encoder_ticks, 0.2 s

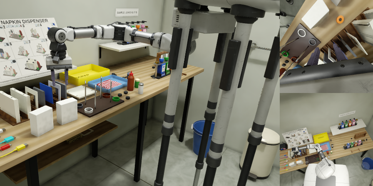R joints -24 93 -90 81 94 -91 118, 492 534 154, -1 -1 -100, 23 97 -1, 46. Torso joints 652. Base. Camera -610 914 581, 73 -57 -38, -59 -80 8
1772,3106,1026,2966,3115,1012,3394,46,652,0,0,2048

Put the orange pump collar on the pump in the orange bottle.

1668,3091,1027,2849,3094,1013,3285,46,653,0,0,2048
